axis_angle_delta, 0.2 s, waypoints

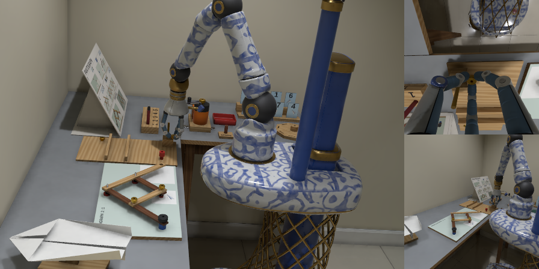R 312 -238 67, 0 0 -100, 53 85 0, 14, tips 0 -13 147, 12 7 146, -14 9 147. Base. Camera 420 1538 862, -11 -91 -40, -99 7 10

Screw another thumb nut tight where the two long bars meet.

position: 0.2 0.3 0.8; rotation: 0.02 0.03 1.00 2.0; gripper: 0.0; thumb: 0.0 0.8 -0.4; index: -0.8 -0.5 -0.5; middle: 1.0 -0.7 -0.6
base: 0.0 0.0 0.0
